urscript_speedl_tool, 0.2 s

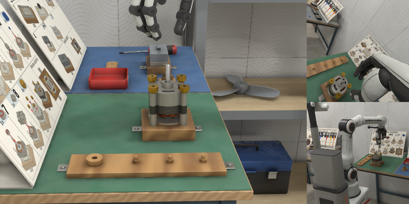R 29 222 934, -1 100 0, -86 -1 -51, 42, tips 20 35 177, 34 98 178, 9 98 178, -14 57 90, -31 56 80. Camera 450, 0 39 92, 100 0 0

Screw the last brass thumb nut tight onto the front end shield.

speedl(in_tool([0.035, -0.069, -0.066, 0.00, 0.00, 0.00]), a=5)
rq_move(175)
set_thumb([0.000, 0.000, 0.000])
set_index([0.000, 0.000, 0.000])
set_middle([0.000, 0.000, 0.000])
set_ring([0.000, -0.002, 0.012])
set_little([0.004, 0.004, 0.007])
